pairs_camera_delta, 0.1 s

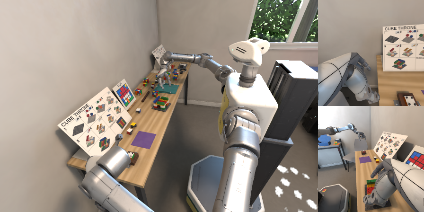R 61 -160 1174, 42 90 8, -76 40 -52, 39, tips 12 13 134, 16 89 135, 6 47 80, -11 44 71. L -232 251 631, 5 44 90, 100 -8 -2, 50, tips 11 -6 134, 16 -95 136, 7 -47 80, -11 -43 71. Base. Camera 711, -7 -82 -56

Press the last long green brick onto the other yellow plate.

R: position x=+26 y=-28 z=+20 rotation rx=-0.6 ry=+8.3 rz=+3.9 grip=+11 thumb thumb_x=-1 thumb_y=-7 thumb_z=+0 index index_x=+0 index_y=+7 index_z=+0 middle middle_x=+0 middle_y=+0 middle_z=+0 ring ring_x=+0 ring_y=+0 ring_z=+0 | L: position x=+0 y=+0 z=+0 grip=-1 thumb thumb_x=+0 thumb_y=-1 thumb_z=+0 index index_x=+0 index_y=+0 index_z=+0 middle middle_x=+0 middle_y=+0 middle_z=+0 ring ring_x=+0 ring_y=+0 ring_z=+0 | base forward=+0 left=+0 turn_left=+0.0
